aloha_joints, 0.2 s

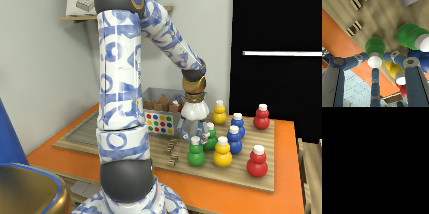R joints -25 18 -35 123 15 43 46, 425 -36 127, 0 0 -100, 41 -91 0, 38, tips 0 -27 147, 24 14 147, -23 13 147. Torso joints 577. Base. Camera -252 -242 617, 80 39 -45, 39 -92 -9
[-0.433, 0.309, -0.603, 2.142, 0.254, 0.758, 0.810, 0.27, 0.000, -0.027, 0.147, 0.024, 0.014, 0.147, -0.023, 0.013, 0.147, 0.577, 0.000, 0.000, 0.000]

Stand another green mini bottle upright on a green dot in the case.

[-0.438, 0.336, -0.611, 2.154, 0.289, 0.728, 0.780, 0.20, 0.000, -0.022, 0.147, 0.019, 0.012, 0.147, -0.018, 0.010, 0.147, 0.578, 0.000, 0.000, 0.000]
